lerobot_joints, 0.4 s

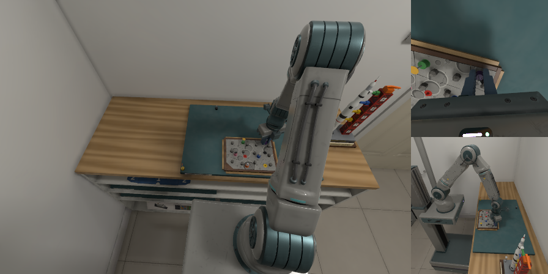R joints 4 40 -7 117 12 24 -44, 496 -76 45, 0 1 -100, 38 -92 -1, 14. Torso joints 535. Base. Camera -5 158 755, 57 6 -82, 10 -99 0
{"j1.pos": 4.3, "j2.pos": 39.6, "j3.pos": -7.1, "j4.pos": 117.4, "j5.pos": 12.3, "j6.pos": 23.9, "j7.pos": -43.7, "grip.pos": 12, "t1.pos": 534.8, "forward.pos": 0.0, "left.pos": 0.0, "turn_left.pos": 0.0}

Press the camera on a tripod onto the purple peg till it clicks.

{"j1.pos": 4.2, "j2.pos": 38.9, "j3.pos": -7.2, "j4.pos": 117.6, "j5.pos": 12.2, "j6.pos": 24.3, "j7.pos": -43.6, "grip.pos": 0, "t1.pos": 535.0, "forward.pos": 0.1, "left.pos": 0.0, "turn_left.pos": 0.0}
